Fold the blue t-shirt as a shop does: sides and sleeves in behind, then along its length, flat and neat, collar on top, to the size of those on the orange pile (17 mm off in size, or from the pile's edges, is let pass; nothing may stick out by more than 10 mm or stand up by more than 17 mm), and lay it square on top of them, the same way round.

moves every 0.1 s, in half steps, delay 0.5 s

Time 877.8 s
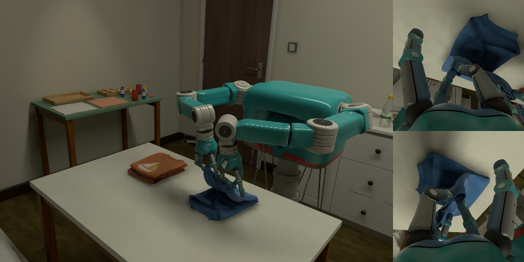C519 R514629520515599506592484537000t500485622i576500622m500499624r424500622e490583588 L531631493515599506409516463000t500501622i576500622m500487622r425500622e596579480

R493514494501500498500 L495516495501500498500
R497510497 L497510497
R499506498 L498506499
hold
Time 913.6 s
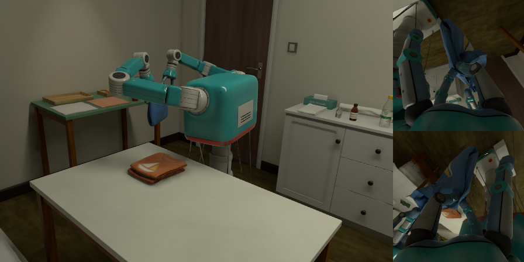C519 R456597716482594470590503456001t500495622i583500619m500509620r425500622e519573774 L436597686518594529404510526000t500503623i576500621m500490622r415500618e414568602

R498498499 B495469570
L501496496500498500500 B495472572
B496476573
R502498499 B496479575
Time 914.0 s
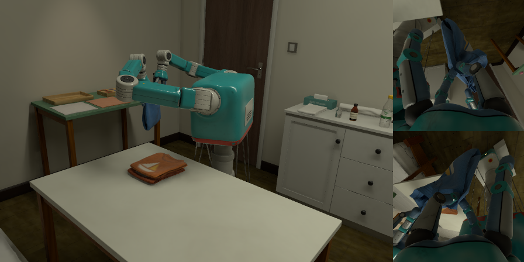C519 R445597698489594467597503477001t500495622i583500619m500509620r425500622e493573769 L432597665511594532401510504000t500503623i576500621m500490622r415500618e428568579

R501498498 B497481579
B497485578
B498488579
B499491579
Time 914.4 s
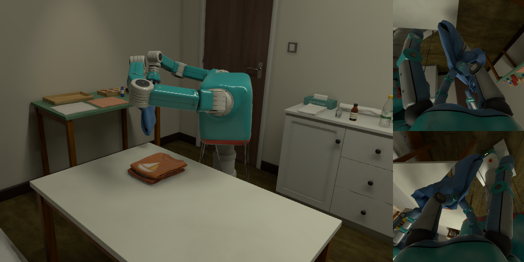C519 R438597678497594466600503498001t500495622i583500619m500509620r425500622e470573758 L433597644503594534402510482000t500504623i576500621m500490622r415500618e447568558

B500494580
L501498498 B501497579
B501499574
R500496500 B502502570
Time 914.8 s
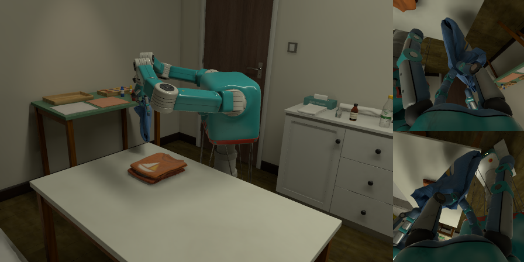C519 R435597656505594466597503522001t500495622i583500619m500509620r425500622e447573740 L438597621495594534409510459000t500504623i576500621m500491622r415500618e473568541

B502505566
B502507561
B502509555
R501498502 B502512549
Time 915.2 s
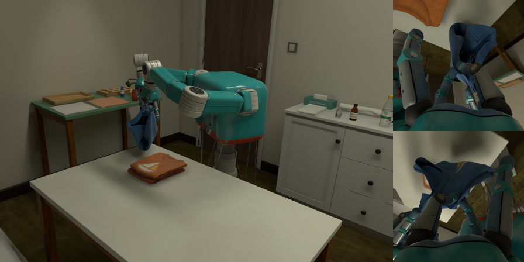C519 R437597633513594468590503544001t500495622i583500619m500509620r425500622e429573719 L448597600487594532421510439000t500504623i576500621m500491622r415500618e500568530

B501514541
B501516534
B500517528
B498519519
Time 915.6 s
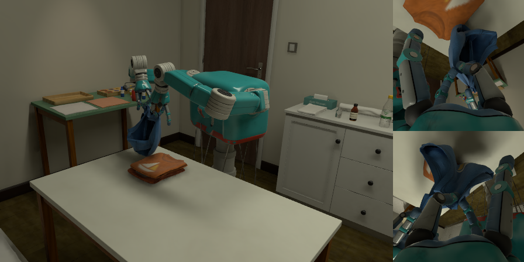C519 R441597614519594471579503561001t500495622i583500619m500509620r425500622e417573696 L459597584481594529435510425000t500504623i576500621m500491622r415500618e524568526

L501496504 B498520517
L503494505 B498520516
hold
L499498502
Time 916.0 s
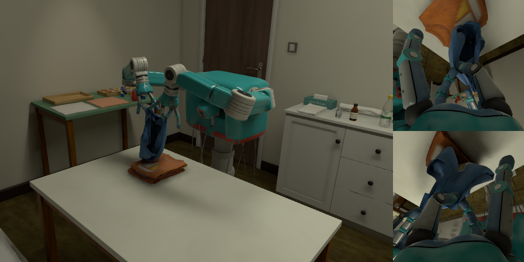C519 R446597600523594474569503572001t500495622i583500619m500509620r425500622e410573678 L468597573477594526447510416000t500504623i576500621m500491622r415500618e541568525

hold
R501496502
hold
hold
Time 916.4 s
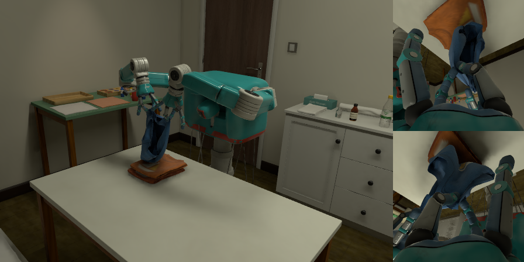C519 R448597596524594475566503575001t500495622i583500619m500509620r425500622e408573672 L471597570476594525450510414000t500504623i576500621m500491621r415500618e546567526

hold
hold
hold
hold
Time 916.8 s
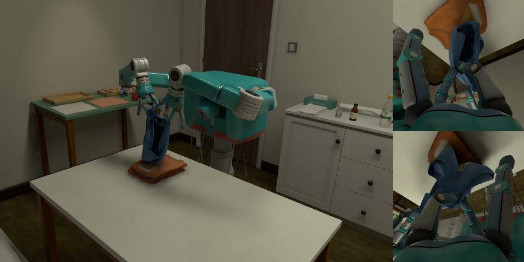C519 R448597596524594475566503575001t500495622i583500619m500509620r425500622e408573672 L471597570476594525451510414000t500504623i576500621m500491621r415500618e546567526

B500500500
hold
hold
hold
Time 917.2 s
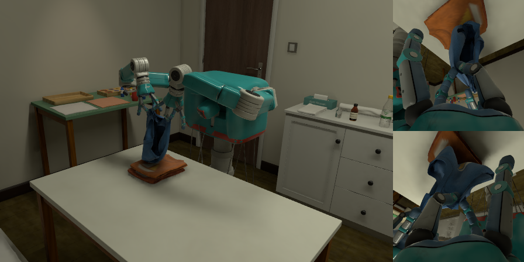C519 R448597596524594475566503575001t500495622i583500619m500509620r425500622e408573672 L471597570476594525451510413000t500504623i576500621m500491621r415500618e546567526

hold
hold
hold
hold
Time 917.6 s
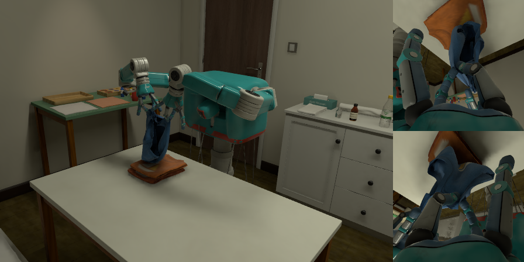C519 R448597596524594475565503576001t500495622i583500619m500509620r425500622e408573671 L471597569476594525451510413000t500504623i576500621m500491621r415500618e546567526

hold
hold
hold
hold
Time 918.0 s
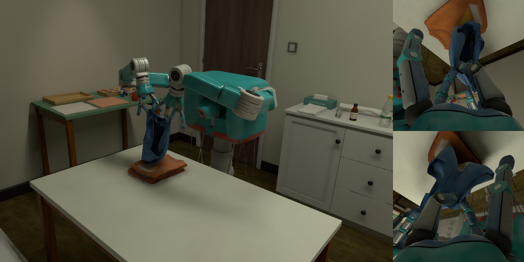C519 R448597596524594475566503575001t500495622i583500619m500509620r425500622e408573672 L471597570476594525451510413000t500504623i576500621m500491621r415500618e546567526

hold
R501494502 L502494501
R502490501 L502490501
R502486501 L501486502
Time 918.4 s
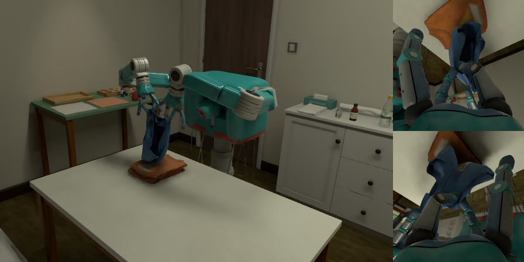C519 R448597596524594475566503575001t500495622i583500619m500509620r425500622e408573672 L471597570476594525451510413000t500504623i576500621m500491621r415500618e546567526

R503484503 L503482503
R503480503 L504480501
R504478501 L504480501
R504480499 L506480502
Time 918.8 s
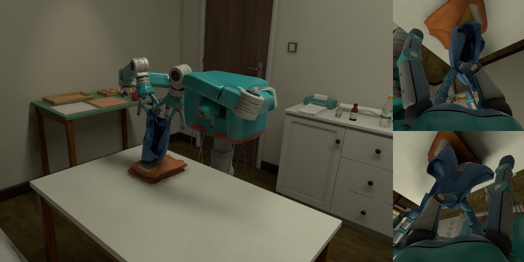C519 R448596596524594475565503576001t500495622i583500619m500509620r425500622e408573672 L471597570476594525451510413000t500504623i576500621m500491621r415500618e546567526

R506482502 L508482502
R510484503 L508484502
R512486503 L510486503
R514488502 L514488502
